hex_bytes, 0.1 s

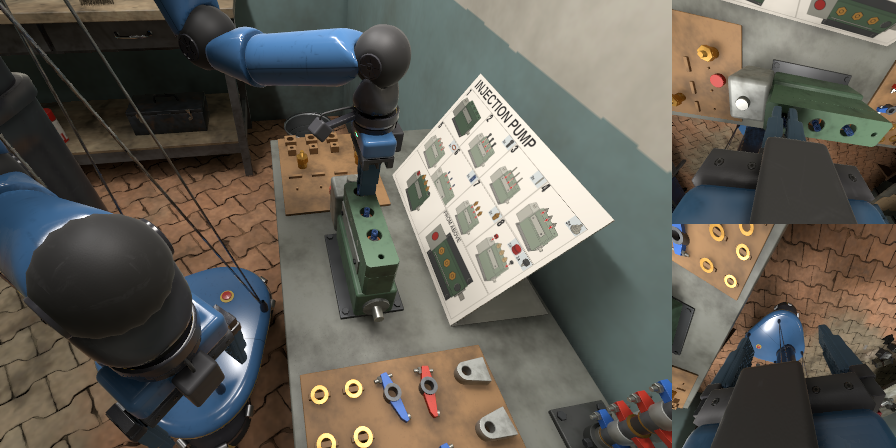R -136 409 123, 0 100 0, -56 0 -83, 94. L 66 416 473, 0 100 0, 17 0 -99, 9. Base. Camera 590, 2 74 67, 100 -3 0

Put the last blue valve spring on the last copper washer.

8008008008008008000008028017FB800800800BE4800800800
